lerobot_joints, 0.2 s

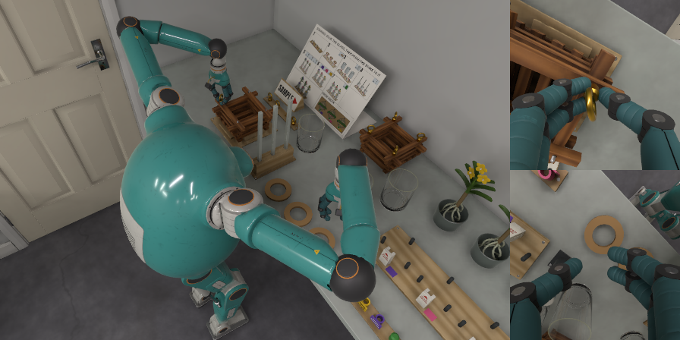R joints 95 102 -68 134 112 -89 -80, 305 -313 206, -1 -1 -100, -70 71 0, 25, tips 0 -22 146, 12 21 147, -12 20 146. L joints 84 111 -79 130 -79 75 151, 309 395 125, 0 0 -100, -41 91 0, 6, tips 0 11 146, 12 -12 146, -12 -11 146. Torso joints 475. Base. Camera -232 -705 1178, 34 53 -78, 85 -53 1
{"right_j1.pos": 95.1, "right_j2.pos": 102.1, "right_j3.pos": -68.1, "right_j4.pos": 134.0, "right_j5.pos": 111.7, "right_j6.pos": -89.5, "right_j7.pos": -80.3, "right_grip.pos": 20, "right_thumb_x.pos": 0.0, "right_thumb_y.pos": -21.9, "right_thumb_z.pos": 145.7, "right_index_x.pos": 11.5, "right_index_y.pos": 21.0, "right_index_z.pos": 146.7, "right_middle_x.pos": -11.5, "right_middle_y.pos": 20.4, "right_middle_z.pos": 146.2, "left_j1.pos": 84.0, "left_j2.pos": 111.1, "left_j3.pos": -79.1, "left_j4.pos": 130.0, "left_j5.pos": -79.1, "left_j6.pos": 75.2, "left_j7.pos": 151.2, "left_grip.pos": 5, "left_thumb_x.pos": 0.0, "left_thumb_y.pos": 11.3, "left_thumb_z.pos": 145.9, "left_index_x.pos": 11.5, "left_index_y.pos": -12.1, "left_index_z.pos": 146.1, "left_middle_x.pos": -11.5, "left_middle_y.pos": -11.2, "left_middle_z.pos": 145.9, "t1.pos": 474.5, "forward.pos": 0.0, "left.pos": 0.0, "turn_left.pos": 0.0}

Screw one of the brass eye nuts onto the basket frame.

{"right_j1.pos": 95.1, "right_j2.pos": 102.1, "right_j3.pos": -68.1, "right_j4.pos": 133.9, "right_j5.pos": 111.7, "right_j6.pos": -89.5, "right_j7.pos": -80.2, "right_grip.pos": 20, "right_thumb_x.pos": 0.0, "right_thumb_y.pos": -21.3, "right_thumb_z.pos": 145.7, "right_index_x.pos": 11.5, "right_index_y.pos": 20.5, "right_index_z.pos": 146.6, "right_middle_x.pos": -11.5, "right_middle_y.pos": 20.5, "right_middle_z.pos": 146.2, "left_j1.pos": 83.8, "left_j2.pos": 111.1, "left_j3.pos": -79.2, "left_j4.pos": 130.1, "left_j5.pos": -79.3, "left_j6.pos": 74.8, "left_j7.pos": 151.3, "left_grip.pos": 0, "left_thumb_x.pos": 0.0, "left_thumb_y.pos": 4.7, "left_thumb_z.pos": 143.4, "left_index_x.pos": 11.5, "left_index_y.pos": -7.8, "left_index_z.pos": 144.2, "left_middle_x.pos": -11.5, "left_middle_y.pos": -5.9, "left_middle_z.pos": 144.2, "t1.pos": 474.4, "forward.pos": 0.0, "left.pos": 0.0, "turn_left.pos": 0.0}
